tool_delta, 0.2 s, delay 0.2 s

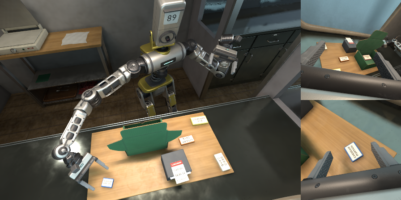R -268 733 134, 66 67 -35, -47 0 -88, 87. L 343 470 580, -36 20 -91, -93 -21 32, 110. Base. Camera 1731, -3 78 63, 100 4 0

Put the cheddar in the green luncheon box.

R481500540500500500493 L500500500 B500500500
